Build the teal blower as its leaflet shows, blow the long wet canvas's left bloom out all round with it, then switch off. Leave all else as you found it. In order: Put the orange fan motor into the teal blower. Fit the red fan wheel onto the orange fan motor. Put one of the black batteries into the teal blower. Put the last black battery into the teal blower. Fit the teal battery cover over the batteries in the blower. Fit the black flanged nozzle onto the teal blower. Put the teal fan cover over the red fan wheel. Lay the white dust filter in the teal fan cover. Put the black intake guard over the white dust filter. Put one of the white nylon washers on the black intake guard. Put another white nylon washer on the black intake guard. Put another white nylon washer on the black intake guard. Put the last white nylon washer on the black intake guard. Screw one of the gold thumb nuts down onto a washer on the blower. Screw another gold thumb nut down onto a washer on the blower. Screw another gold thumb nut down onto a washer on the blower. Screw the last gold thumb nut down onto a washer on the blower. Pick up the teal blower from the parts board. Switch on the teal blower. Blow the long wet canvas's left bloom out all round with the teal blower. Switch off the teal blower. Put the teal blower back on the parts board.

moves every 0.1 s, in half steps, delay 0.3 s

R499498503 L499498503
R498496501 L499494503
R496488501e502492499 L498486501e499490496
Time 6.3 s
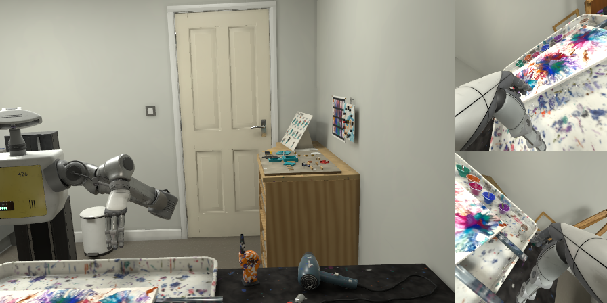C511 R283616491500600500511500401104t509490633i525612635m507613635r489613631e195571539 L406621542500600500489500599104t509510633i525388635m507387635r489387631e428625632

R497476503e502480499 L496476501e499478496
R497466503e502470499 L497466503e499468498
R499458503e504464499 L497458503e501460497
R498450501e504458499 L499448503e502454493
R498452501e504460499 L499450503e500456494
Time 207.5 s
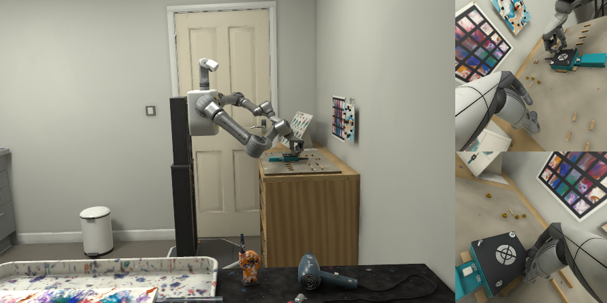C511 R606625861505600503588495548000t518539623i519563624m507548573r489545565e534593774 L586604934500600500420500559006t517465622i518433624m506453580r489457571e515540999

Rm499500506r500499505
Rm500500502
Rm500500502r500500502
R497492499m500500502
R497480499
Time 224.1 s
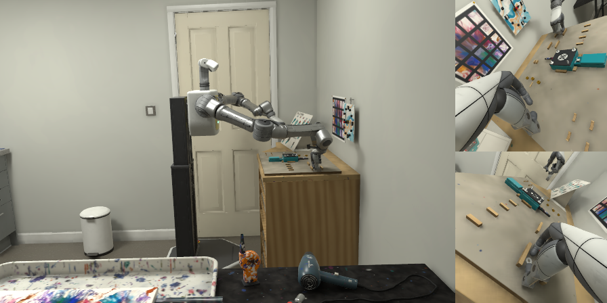C511 R623635804500600505494495600008t517534622i518568624m507547580r489543571e544569766 L586604934500600500420500559006t517465622i518433624m506453580r489457571e515540999

Rt501505500i500495500
Rt500501500i500498500
Rt500503499i500497499
Rt500505498i501495497m500500497r500500497
hold
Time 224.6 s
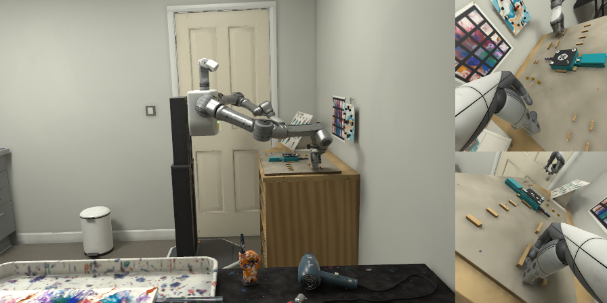C511 R623635804500600506494494600000t518539623i519562624m507547580r489543571e544569766 L586604934500600500420500560006t517465622i518433624m506453580r489457571e515540999

Rt500506498m500500496r500500497
Ri501494498m500500497r500500497
Rm500500497r500500497
Rm500500497r500500497
hold
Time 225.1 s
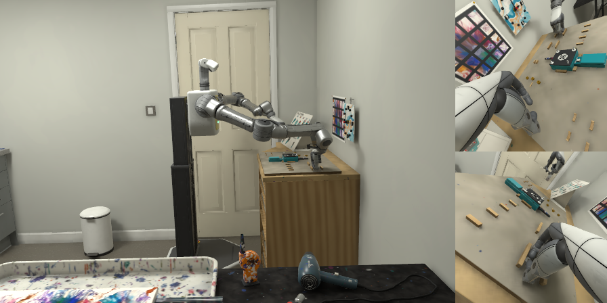C511 R623635804500600506494494600000t518539622i519562624m507547576r490543568e544569766 L586604934500600500420500559006t517465622i518433624m506453580r489457571e515540999

R497490499m500500497r500501498
R497470499
R496446501i501495497m500501498
R495432504t500504499i500496498r500501500
R490434514500502500500m500500501
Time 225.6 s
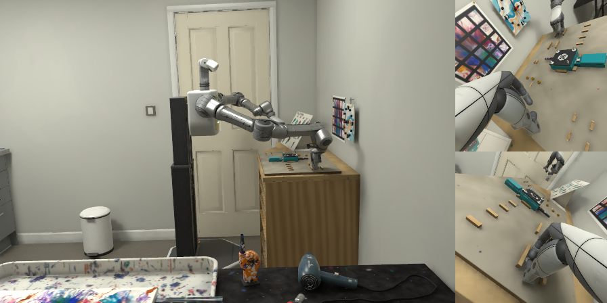C511 R623634804500600506494494600000t518539622i519562624m507548572r489544564e544569766 L586604934500600500420500559006t517465622i518433624m506453580r489457571e515540999

R484448529500506500500m500499502r500501501
R473466551500512500500e487494479
R460484581500520500500e480504477
R452494601502524499500e479514482
R446498609502524499500
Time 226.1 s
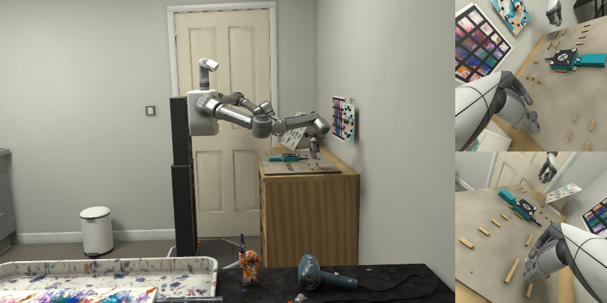C511 R621619809500600505497495600000t518539623i519562624m507547572r489545564e541564760 L586604934500600500420500559006t517465622i518433624m506453580r489457571e515540999

R446500609502526499500t500504498i501496498m500500501
R447500611502526499500t500505498i501495498
R447500611502526499500t500505498m500500499
R448500608502526499500t500506498i501494497r500500499
R448500608502524499500t500506498m500501498r500500498
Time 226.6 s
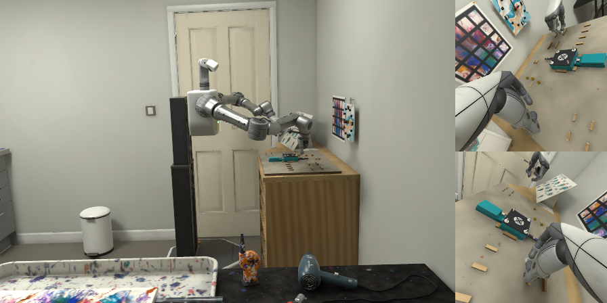C511 R607618840501600504522496597000t518539623i519562624m507547573r489545564e536568756 L586604934500600500420500559006t517465622i518433624m506453580r489457571e515540999

R446500609502524499500t500506498m500501498
R449500604502524499500t500506498
R456498593502524499500
R467506570502518499500
R479520537
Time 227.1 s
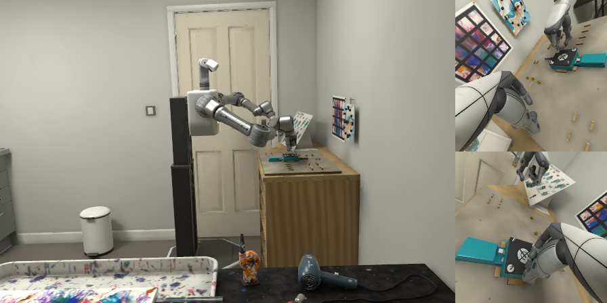C511 R593618870502600504544495590000t518539623i519562624m507548570r490545562e540579768 L586604934500600500420500560006t517465622i518433624m506453580r489457571e515540999

R491522511500502500500t500505498i501495497
R496510501t500504499i501496498m500500501r500500501
R497502499502500499500m500499502
Rt500504499m499499503r500500502
Rt500504498
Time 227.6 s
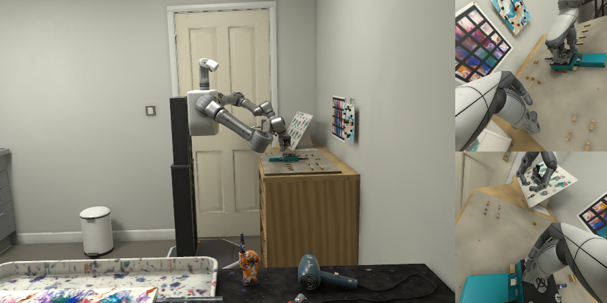C511 R588621880503600504552495585000t518539623i519562624m507548570r490545562e540587776 L586604934500600500420500560006t517465622i518433624m506453580r489457571e516540999

hold
R501496496500502500500
R502496495
hold
hold
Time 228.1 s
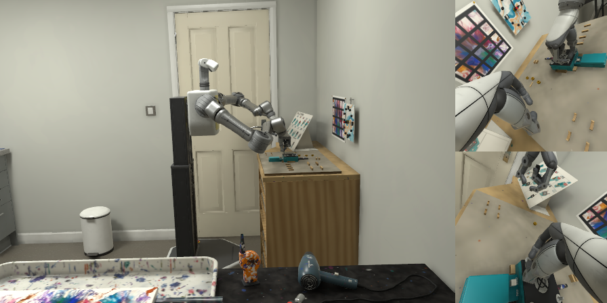C511 R588621880503600505552494585000t518539622i519562624m506547573r489545564e540587776 L586604934500600500420500559006t517465622i518433624m506453580r489457571e515540999

hold
R497504499
R497508499
hold
hold
R497500499
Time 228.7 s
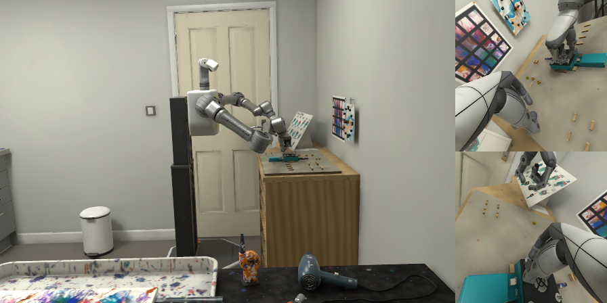C511 R589622880503600505552494585000t518539622i519562624m506547573r489545564e540587776 L586604934500600500420500560006t517465622i518433624m506453580r489457571e515540999

hold
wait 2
R497504499
R497508499
R497510499
R497508499
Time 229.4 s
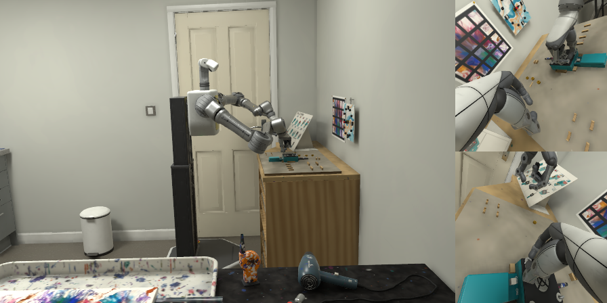C511 R589622880503600505552494585000t518539622i519562624m506547573r489545564e539588776 L586604934500600500420500560006t517465622i518433624m506453580r489457571e515540999

hold
hold
hold
Rt500502499i500498499
Rt500501500i500500501
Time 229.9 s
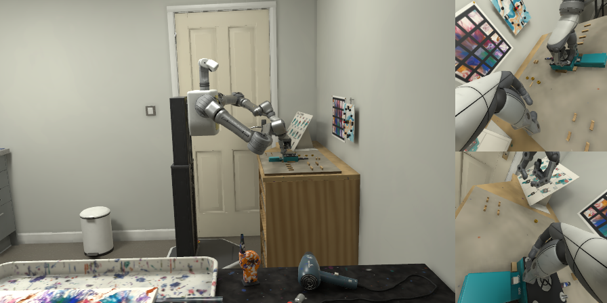C511 R589625880503600505552494585000t518539622i519562624m506547573r489545564e539589776 L586604934500600500420500559006t517465622i518433624m506453580r489457571e515540999

Rt500499500i500501500
hold
Rt500498500i500502499
Rt500497500i500503500m500500501r500500501
Rt499497500i499504500m500499503r500499504
Rm500500505r500499505
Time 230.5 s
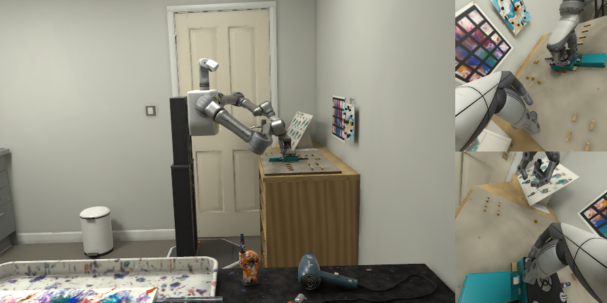C511 R589625880503600505552494585000t518538622i519562624m506547573r489545564e539589776 L586604934500600500420500559006t517465622i518433624m506453580r489457571e515540999

Rm500500502r500499505
Rt500499500m500500502
R499492496m500500502
R499480496
R497472499m500500502r500500501
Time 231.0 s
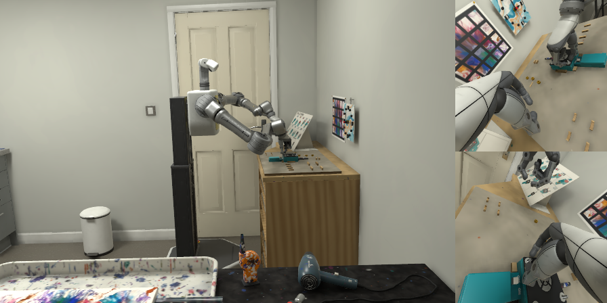C511 R589625880503600505552494585005t517535622i518567624m507547577r490544570e539589776 L586604934500600500420500559006t517465622i518433624m506453580r489457571e515540999

R497472499m500501502
R497478499
R497488499
hold
hold
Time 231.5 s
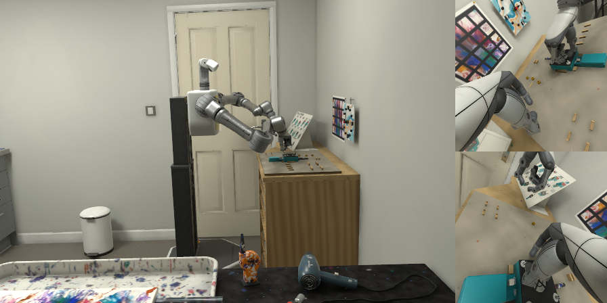C511 R589620880503600505552494585006t517535622i518567624m507547579r490544571e540586776 L586604934500600500420500560006t517465622i518433624m506453580r489457571e515540999

R497480497 L508502491500498500500t500504500i500497500
R497462492 L517506482i499496500
R497462467500504500500 L525512475500498500500t499504500
R493472437498510501500 L531516468i500498500
R490480408499516503500 L539518459499496498500e550532466
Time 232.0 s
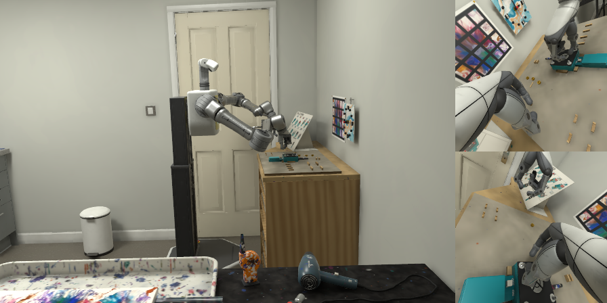C511 R589616880503600505552494585006t517535622i518567624m507547580r490544571e541585776 L588604933500600500419500559009t517467622i518431624m506453580r489457571e516541999

R489484392499520503500 L548520454e555536458
R489484387498520501500 L553524450500496500500
R489486387497518503500 L555526450500496500500
R491486387497518503500 L555526450501494497500
R491486387497520503500 L555526452501494497500
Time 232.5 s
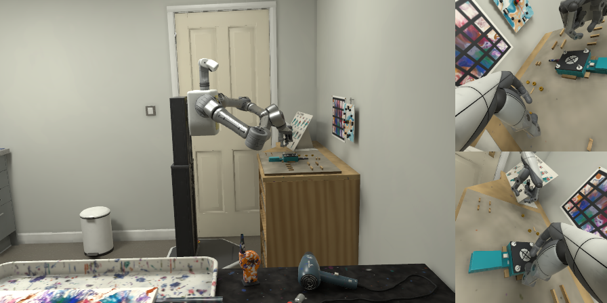C511 R587610858503600504563496577006t517535622i518567624m507547580r490544571e534580761 L599610923500600500418500557013t516470622i518428624m506453580r489457571e528549999

R490486389499520503500 L552524453499496498500
R489484392498520501500 L547524457499496498500
R489486400496518501500 L537522466
R490488415497514503500 L526522478
R493490437499510503500 L513524489499498498500
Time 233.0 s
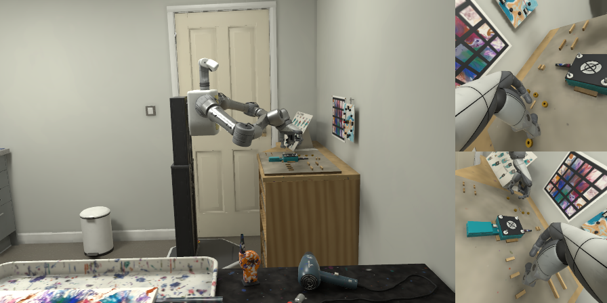C511 R585606827501600502576498565006t517535622i518567624m507547580r490544571e516571740 L614618910499600500415499553013t516470622i518428624m506453580r489457571e542559998

R496492457498508501500 L504524499
R497496478 L499514503
hold
hold
hold
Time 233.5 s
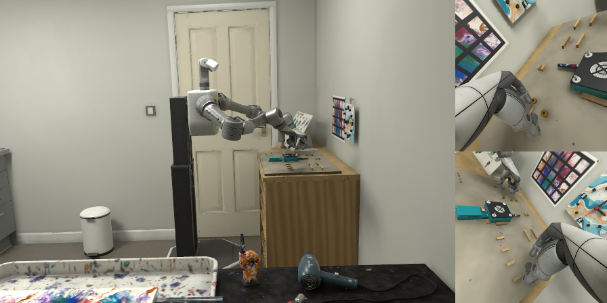C511 R583604809500600500583500556006t517535622i518567624m507547580r490544571e503561730 L620624905500600500414500552013t516470622i518428624m506453580r489457571e546565991

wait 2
R499498504 L497498503
hold
L499498503
hold
R496498501
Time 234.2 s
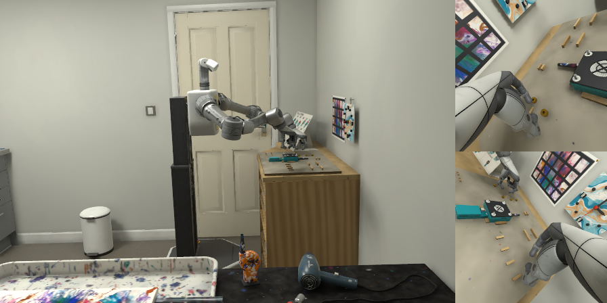C511 R584604809500600500583500556006t517535622i518567624m507547580r490544571e502561730 L620624905500600500414500552013t516470622i518428624m506453580r489457571e546566991

L496500501
L494514496
L491526492
L491530492
L494526494e503512490
L497522497
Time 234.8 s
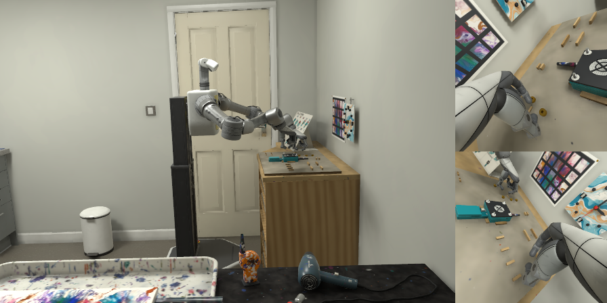C511 R583604809500600500583500556006t517535622i518567624m507547580r490544571e502561730 L619626905500600500414500552013t516470622i518428624m506453580r489457571e546567991

L497516499
L496514499
L496514501
hold
hold
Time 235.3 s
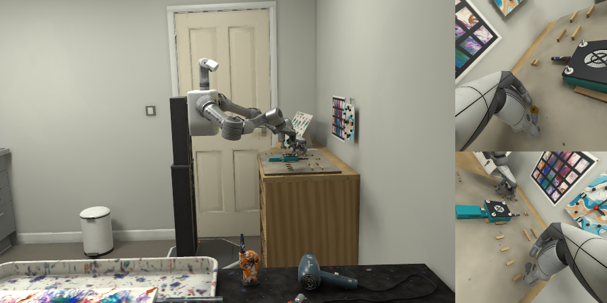C511 R584604809500600500583500556006t517535622i518567624m507547580r490544571e502561730 L618633903500600500414500552013t516470622i518428624m506453580r489457571e545571989

L498498501
hold
Lt500498500i500502500
Lt501495500i500506500
hold
Lt501495500i501506500
Lt501495500i501506499
Lt500498500i500503499
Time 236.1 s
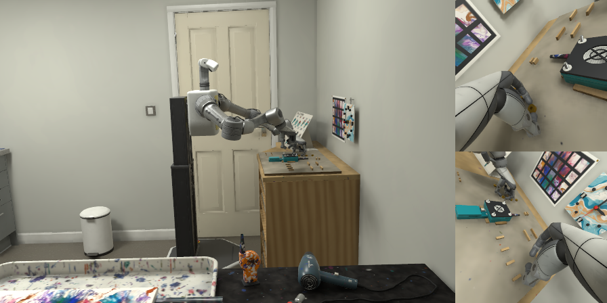C511 R584604809500600500583500556006t517535622i518567624m507547580r490544571e502561730 L618635903500600500414500552009t517467622i518432624m506453580r489457571e545572989

Lt500498499i500503498
Lt501495498i501506497m500500497r500499498
Lt500492497i501508496r500500497
Lt500492498m500500496r500500497
Lt501492498i501507497m500500497r500500497
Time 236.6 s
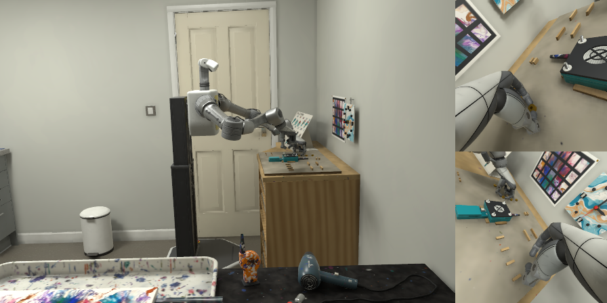C511 R584604809500600500583500556006t517535622i518567624m507547580r490544571e502561730 L618635903500600500414500552004t517465622i519435624m506453580r489457571e545572989

Lt500492498m500500497r500500497
Lt500492497m500500497r500500497
L498494501t500493497m500500497r500500497
L498476501
L498456501t500493498m500500497r500499497
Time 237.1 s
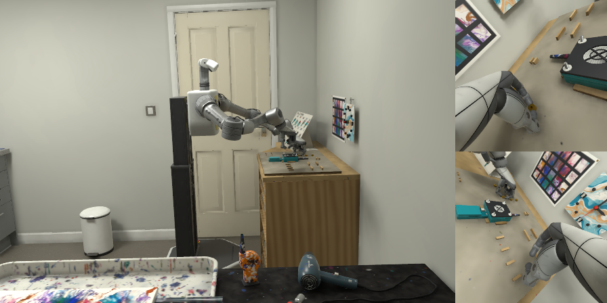C511 R584604809500600500583500556006t517535622i518567624m507547580r490544571e502561730 L618635903500600500414500552003t517464622i519436623m507453574r489456566e545572989

L497440499
L494432496502498499500t500493498m500499497
L487442481502484499500t500493498r500499499
L480458465500468500500
L469478441500448500500t500493498m500499499r499499499
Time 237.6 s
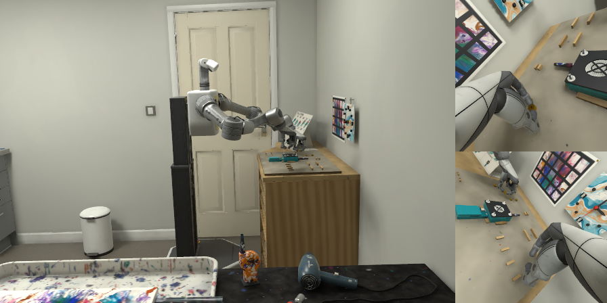C511 R584604809500600500583500556006t517535622i518567624m507547580r490544571e502561730 L618625903500600500414500551003t517464622i519436623m507453570r489455562e546568990

L460492425500434500500e537544409
L458498421500432500500
L462500431502440499500
L471512453502460499500
L486522477502480499500
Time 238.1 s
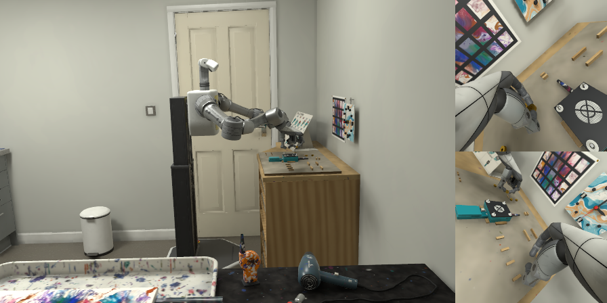C511 R584604809500600500583500556006t517535622i518567624m507547580r490544571e502561730 L610617887500600499400500505004t517464622i519436623m507452568r489454561e553574973

L494516494500492500500
L496504501500498500500
hold
hold
L498502501
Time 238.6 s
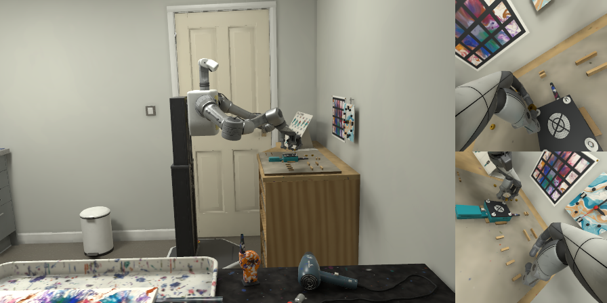C511 R584604809500600500583500556006t517535622i518567624m507547580r490544571e503561730 L606620880501600500401500485004t517464622i519436623m507451568r488454561e555579962

L497506503
L497508503
L497506503
L499504503
hold
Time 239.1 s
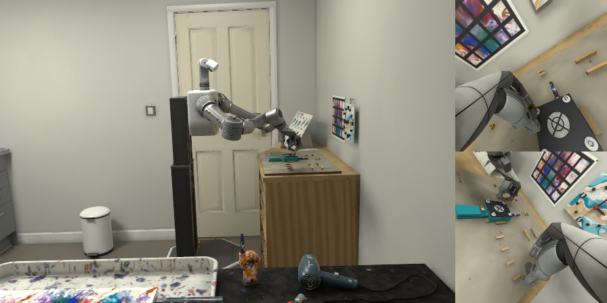C511 R584604809500600500583500556006t517535622i518567624m507547580r490544571e502561730 L606621880500600500401500485004t517464622i519436623m507451568r488454561e555580962

hold
Lt500492498r500499500
Lt500492498
L496502501t500492498
L496506501t500493497
L499506503t500493497
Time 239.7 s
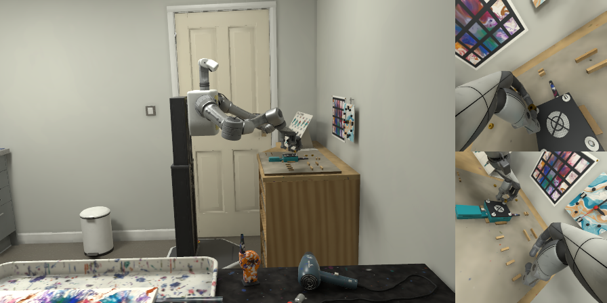C511 R584604809500600500583500556006t517535622i518567624m507547580r490544571e502561730 L606623880500600500401500485004t517464622i519436623m507451568r488454560e555581962

L499506503t500493497
Lt500493498
hold
hold
Lt500493498i501507498e514472504
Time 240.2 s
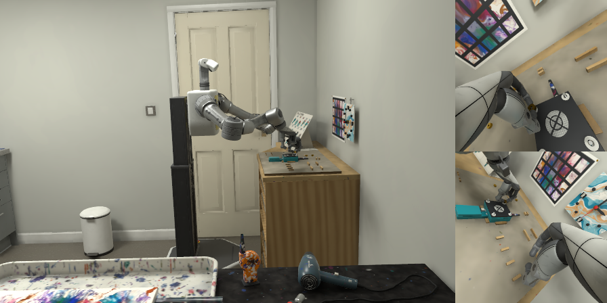C511 R584604809500600500583500556006t517535622i518567624m507547580r490544571e502561730 L606624880500600500401500485004t517463621i519436623m507451568r488453561e554581962

Lt500493498e530432509
Lt500492498e539408508
Lt500493498e538400500
Lt500493498e533398493
Lt500493498e530398483
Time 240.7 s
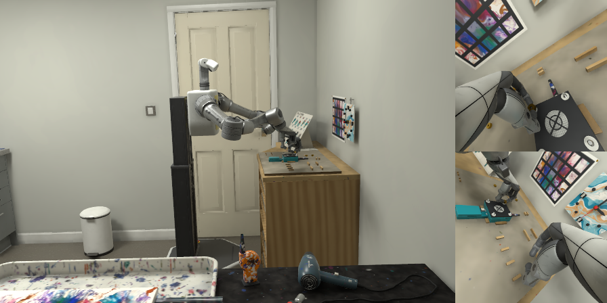C511 R584604809500600500583500556006t517535622i518567624m507547580r490544571e502561730 L606624880501600500401501485004t517463622i519436624m507451568r488453561e557575963

Lt500493498e527398474
Lt500493498e521400470
Lt500493498e518402460
Lt500493498e512404449
Lt500493498i501507497e508408442
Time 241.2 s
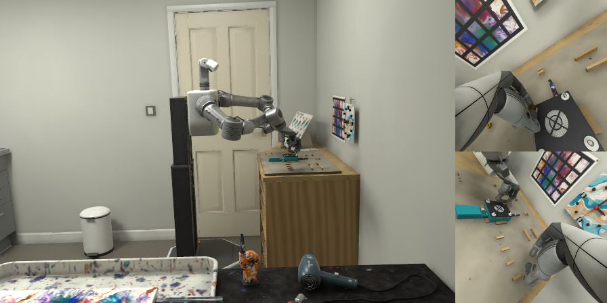C511 R584604809500600500583500556006t517535622i518567624m507547580r490544571e502561730 L606624880501600500401501485004t517463622i519436624m507451568r488453561e567541959

L499498503501524502500t500493498e500432475
L501498504501566502500t500493498e490460527
L500500506499596503500t500493498
L500500506498608501500t500492497e483496567
L502500506498610501500t500492497
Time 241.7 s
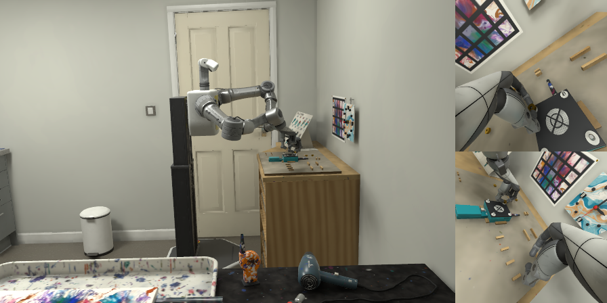C511 R584604808500600500583500556006t517535622i518567624m507547580r490544571e503561730 L606624880500600501400500499004t517463622i519436624m507451568r488453561e568522951

L501500502498610501500t500492497
L501498502498610501500t500493498
L501498502498610501500t500493498e509510476
L501500502498610501500t500493498e516528459
L501500504498610501500t500493498
